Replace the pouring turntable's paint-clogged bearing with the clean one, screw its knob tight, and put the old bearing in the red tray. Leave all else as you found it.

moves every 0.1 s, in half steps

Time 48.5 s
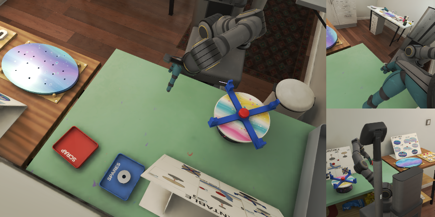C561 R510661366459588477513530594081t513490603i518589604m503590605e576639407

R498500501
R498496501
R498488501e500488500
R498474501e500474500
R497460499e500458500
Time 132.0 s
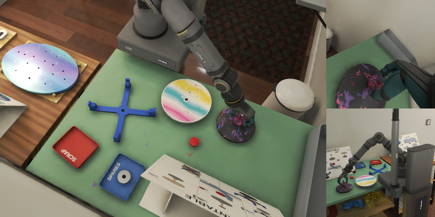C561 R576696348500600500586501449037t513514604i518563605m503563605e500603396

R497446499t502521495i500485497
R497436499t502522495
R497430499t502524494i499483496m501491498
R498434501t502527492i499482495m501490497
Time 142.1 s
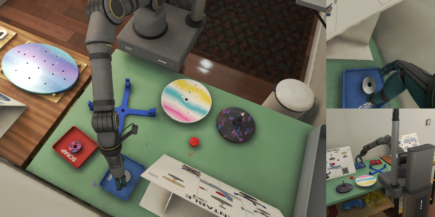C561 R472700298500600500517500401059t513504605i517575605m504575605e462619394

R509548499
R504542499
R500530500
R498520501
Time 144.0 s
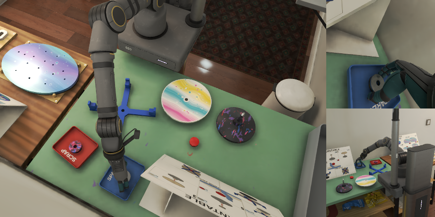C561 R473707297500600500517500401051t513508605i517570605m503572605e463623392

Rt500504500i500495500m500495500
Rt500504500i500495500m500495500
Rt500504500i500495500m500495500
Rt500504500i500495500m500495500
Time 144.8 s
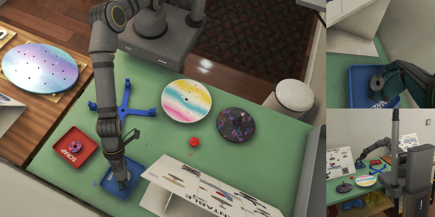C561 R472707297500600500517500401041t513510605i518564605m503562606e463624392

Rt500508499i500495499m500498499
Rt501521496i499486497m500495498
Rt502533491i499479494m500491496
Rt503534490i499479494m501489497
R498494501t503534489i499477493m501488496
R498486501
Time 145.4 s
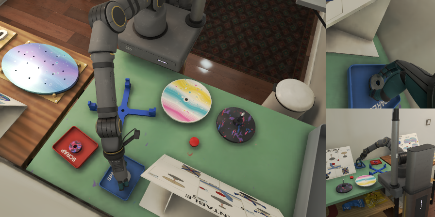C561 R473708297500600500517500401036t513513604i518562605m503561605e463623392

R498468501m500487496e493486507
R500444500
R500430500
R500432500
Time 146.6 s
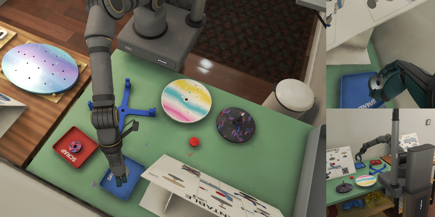C561 R473692297500600500518500402035t513513604i517562605m502561605e462615396

R512408507500490500500
R513382508500486500500
R516366509500486500500
R518358509500484500500
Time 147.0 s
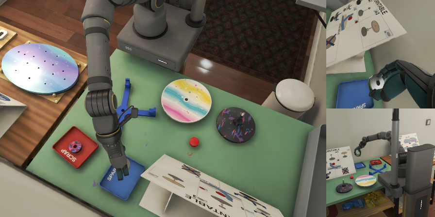C561 R476671299499600500526500403035t513513604i517562605m502561605e462609400

R518356512500484500500
R518354512502484499500
R519356511502484499500
R522360512502484499500
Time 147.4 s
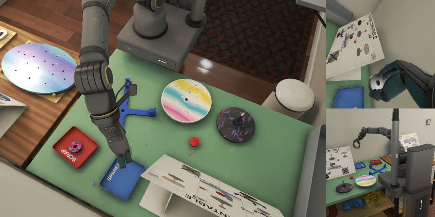C561 R479646301500600500535500406035t513513604i517562605m502561605e465603402

R529368514500484500500
R544390523500484500500
R564416534500484500500
R591450545500484500500e513464530
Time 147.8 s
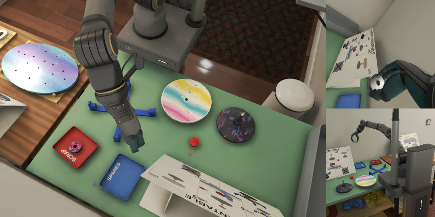C561 R488628305499600500544500410035t513513604i517562605m502561605e470599403

R607474556500484500500
R622490563502484499500
R626496565502484499500
R628498566502484499500
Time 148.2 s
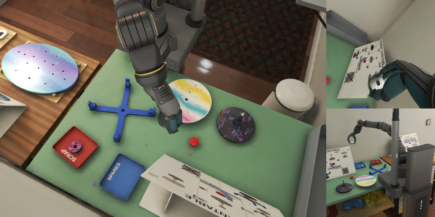C561 R509626315499600500552500415035t513513604i517562605m502561605e472592410

R628500566499484498500
R628500566499484498500
R627498564500484500500
R627498564502484499500
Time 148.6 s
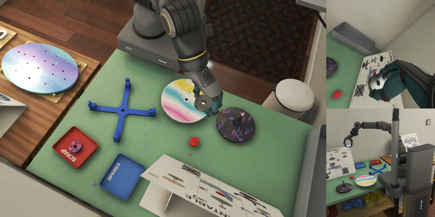C561 R531626326499600499560500420035t513513604i517562605m502561605e478586416

R626498565502484499500
R626498565502484499500t502533489
R626500565500484500500
R618508561500484500500
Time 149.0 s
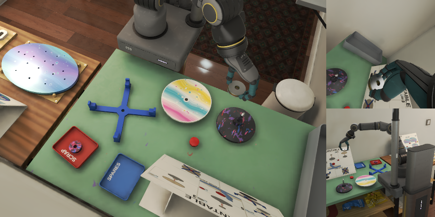C561 R551626336499600500566501425035t512513604i517562605m502561605e485584417

R606520554499484498500
R582544544499484498500
R560568532499484498500e509512477
R539592522500484500500
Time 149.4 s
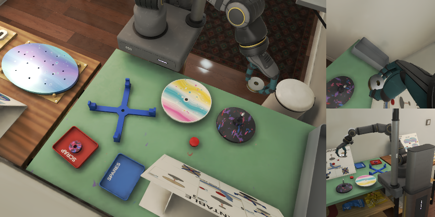C561 R568635344499600499574500433035t512513604i517562605m502561605e490585415

R526608514502484499500
R519616511502484499500
R518618509499484498500
R518616512499484498500
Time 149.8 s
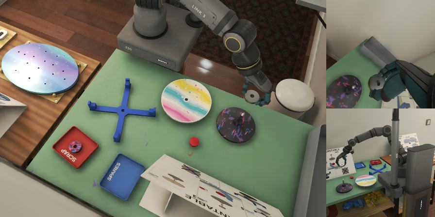C561 R572653346500600500579500439035t512513604i517562605m502561605e490589409

R518616512499484498500
R515610512500484500500
R513598508500486500500
R510574508500490500500
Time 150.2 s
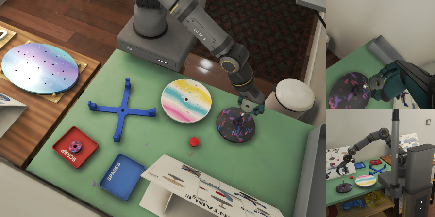C561 R575672348500600500585500447035t512513604i517562605m502561605e493595402

R506550506500494500500
R502526503
R498510501500498500500
hold
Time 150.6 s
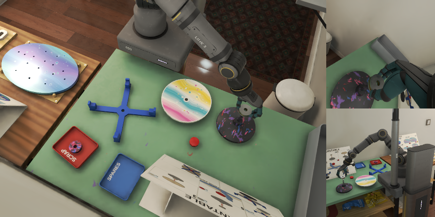C561 R576679349499600500586500450035t512513604i517562605m502561605e494598399

hold
hold
R500498500
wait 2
R500500500499500498500
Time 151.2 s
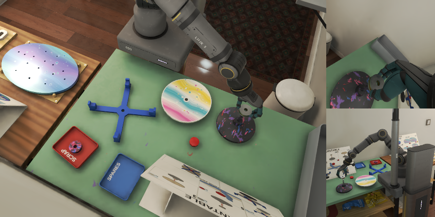C561 R576679349500600500586500450035t512513604i517562605m502561605e494598399

R500504500
R500510500
R500514500
R497518499
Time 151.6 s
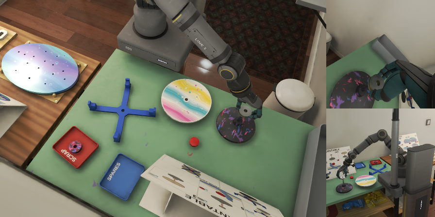C561 R577681348500600500586500450035t512513604i517562605m502561605e495598399

R498518501
R498518501
R498512501
R497506499
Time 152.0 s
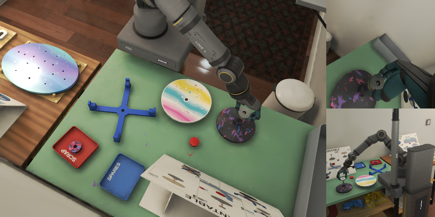C561 R577685348500600500586500450035t512513604i517562605m502561605e496599398

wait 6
R497496499
hold
hold
hold
R497500502496500498500
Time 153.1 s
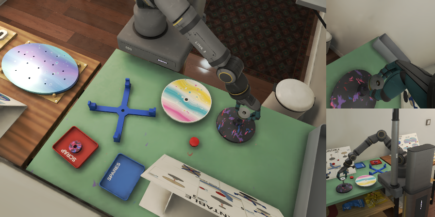C561 R577684348500600500586500450035t512513604i517562605m502561605e496600398

R495500503491502497500
R496502505489500495500
R498502504492500496500
R498502501496500498500
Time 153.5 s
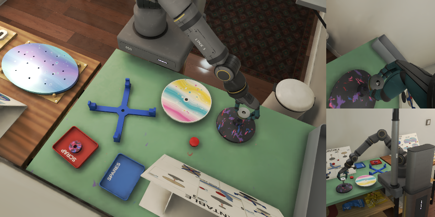C561 R577685349502600495586495450035t512513604i517562605m502561605e497597400

hold
R499500498
R499502498504500502500
R498504497508500504500
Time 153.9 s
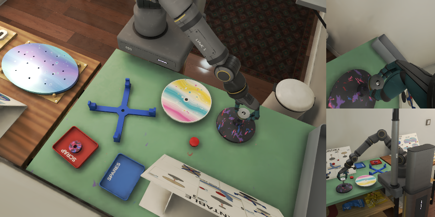C561 R577686348502600495586496450035t512513604i517562605m502561605e497597400

R499504498512500504500
R499502498509500503500
hold
hold
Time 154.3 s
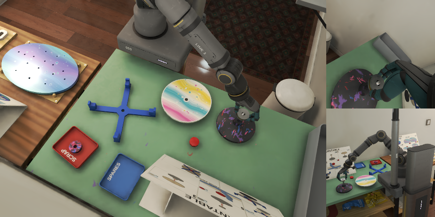C561 R577686348500600500586500449035t512513604i517562605m502561605e496600398

hold
R498510501
R498522501
R498534501
R497538499
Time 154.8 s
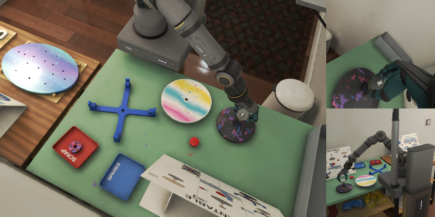C561 R577690348500600500586500449035t512513604i517562605m502561605e497601397

R497538499
R497534499
R498526501
R498516501
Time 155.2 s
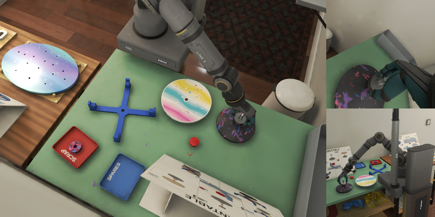C561 R577696348500600500586500449035t512513604i517562605m502561605e499604395

R498508501
hold
hold
hold
Rt501518497i500488498m501494499
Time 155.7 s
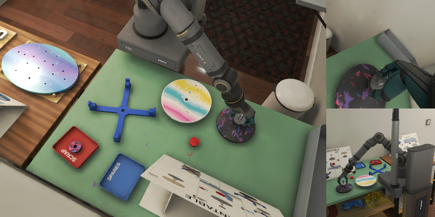C561 R577697348500600500586500449035t512513604i517562605m502561605e500604395

Rt501500500i500499500m500499500
Rt500499500i500501500m500501500
Rt500499500i500502500m500501500
Rt500499500i500502500m500502500
Rt500498500i500502500m500503500
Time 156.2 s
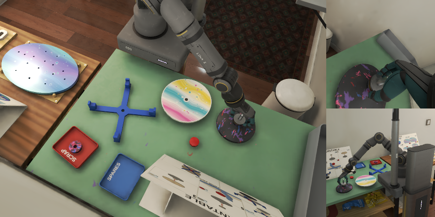C561 R577697348500600500586500449041t512510604i518565605m502563606e500604395

Rt500493500i500508500m500509500
Rt501493500i500510500m501510500
Rt501495500i500507500
Rt501499500
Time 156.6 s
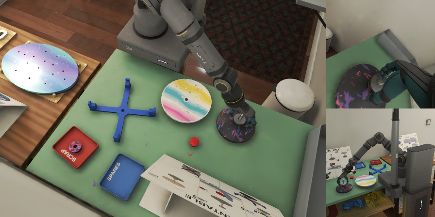C561 R577697348500600500586500449057t513504605i518573605m503573606e500604395

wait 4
R497492499
R497482499
R497462499
R500438500
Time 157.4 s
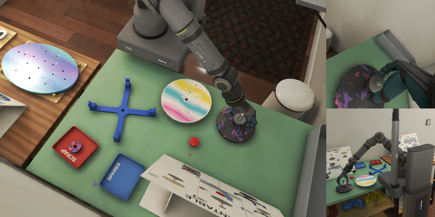C561 R577695348500600500586500449056t513505605i518573605m503574606e499603396

R499420498
R498412501e471476517
R498420501
R497438499
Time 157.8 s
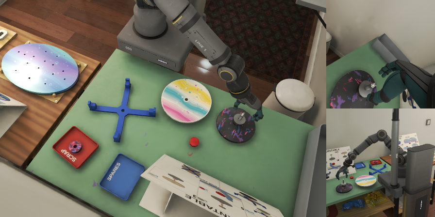C561 R577681348500600500586500449056t513505605i518573605m503574606e494599399

R498460501
R497480499
hold
hold
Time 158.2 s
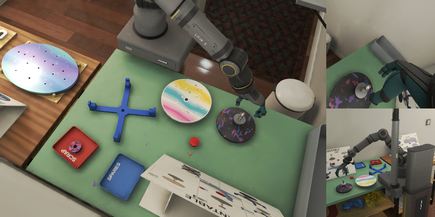C561 R577676348500600500586500449056t513505605i518573605m503574606e493597400

hold
R487498506508510497500t500506500i500495500m500494500
R470496513517522496500t500511500i500489500m500489500
R442492525532542490500t500512500i500488500m500488500
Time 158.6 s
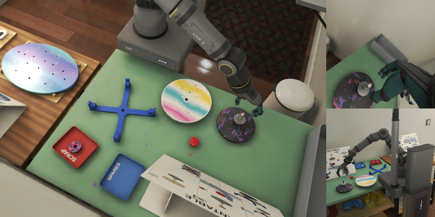C561 R574676350502600506582502443043t513511605i518567606m503567606e492596401

R418492536547562488500t500511500i500488500m500488500
R395492544559580484500t500509500i500495500m500494500
R384494549568592483500t500503500i500495500m500495500
R374498549569600485500t500503500
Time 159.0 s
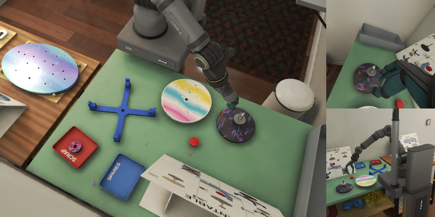C561 R557674358521592534548520415025t513520605i518558606m503558606e484590409

R371502545570602486500t500506499i500494499m500496499
R368506540568604490500t500502500i500499500m500499500
R366510537567606491500
R362516535563608494500m500501500e493472565
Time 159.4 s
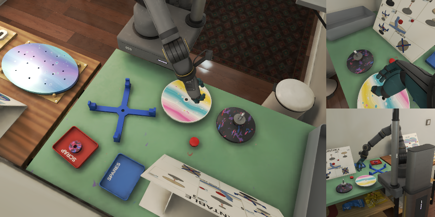C561 R536675365553573544495554416021t513523605i518556605m503556606e478583422

R361520533561608498500e501478555
R360526532558608500500
R360532529555606504500
R364538527551602504500
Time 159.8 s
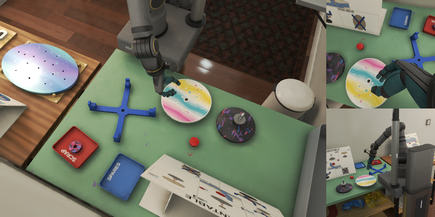C561 R513680370576560524453577457021t513522605i518556605m503556605e478580430

R373544525545594506500
R398554520536576510500
R429564516525554512500
R462572508514532514500
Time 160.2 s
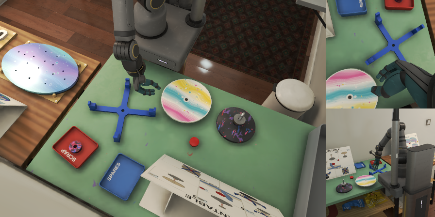C561 R496689373579561501439579497022t513522605i518556605m503556605e475581429

R488572503506514516500
R500558500502504513500
R504540499
R503522501501500504500
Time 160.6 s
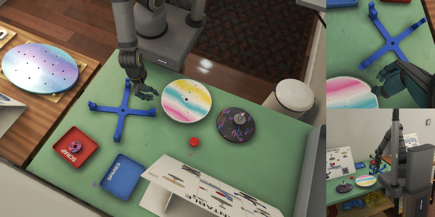C561 R496698373575566500434575500022t513522605i518556605m503556605e473584422

hold
R498502501
hold
hold
R504516499
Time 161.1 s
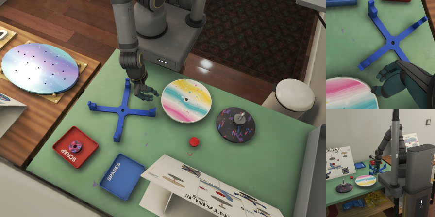C561 R496700373575567500433575501022t513522605i518556605m503556605e473585421

R512532499
R526534499
R538520499498500501500
R548508499
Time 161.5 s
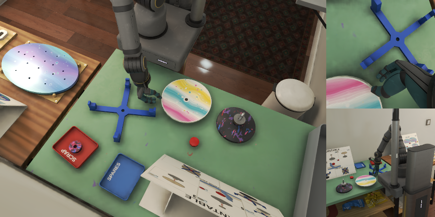C561 R500705373575567500433575501022t513522605i518556605m503556605e473587416

R547500502499500498500
R537494502501500487500
R524488500501500473500
R522486500500500461500e421528507
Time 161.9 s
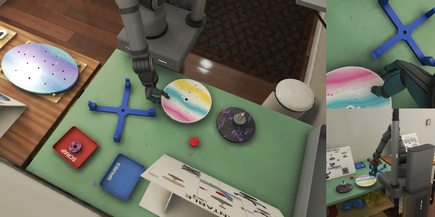C561 R507704373578562500438578501022t513522605i518556605m503556605e473588415

R523488499499500455500
R531492499500500457500
R535496498499500460500
R540500499500500461500
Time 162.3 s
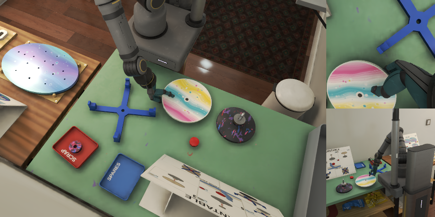C561 R513702373591541500459591500022t513522605i518557606m503557605e458595416

R543502500499500462500
R532502500499500474500
hold
R504500499499500496500
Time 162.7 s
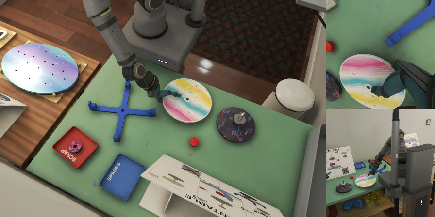C561 R519702373597525500475597500022t513522605i518557606m503557605e450603415

hold
hold
hold
Rt500504500i500499500m500497500
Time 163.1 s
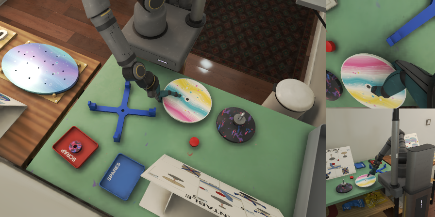C561 R519702373597524500476597500022t513522605i518557606m503557605e449604415

Rt500506500m500495500
Rm500495500
Rt500505500m500501500
Rt500505500
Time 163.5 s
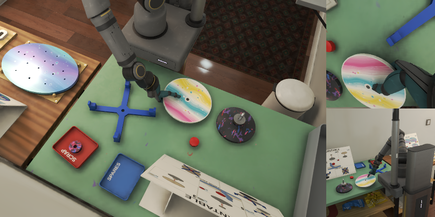C561 R519702373597524500476597500014t513528605i518556606m503554606e449604415

Rt500505500
Rt500505500
Rt500505500
Ri500498500m500499500
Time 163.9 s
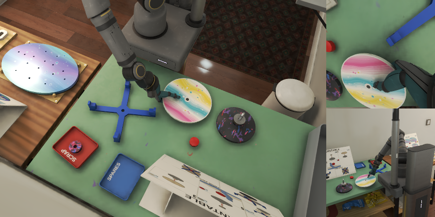C561 R519702373597524500476597500010t513534605i518556606m503556606e449604415

Rt501509496i500492498m500496499
Rt503522488i499483494m500491496
Rt505532478i499475488m501487494
R498498501t505533476i499474487m501486494
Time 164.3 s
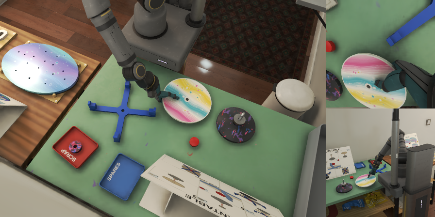C561 R519702373597524500476597500002t514539602i517553605m504554605e449604415

R498492501499500496500t505532477i499473487
R497482499501500490500t505531478
R497466499499500481500
R496450501500500476500t505532477i498474487
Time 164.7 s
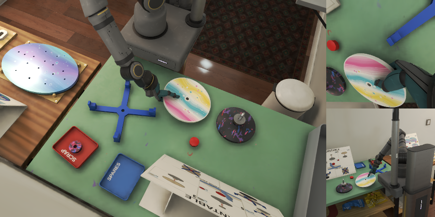C561 R519698373598518500482598500002t514538603i518552605m504553605e448604417

R496428501500500471500
R496412501501500473500
R507408493499500477500e487486545
R523416484499500481500e496488527
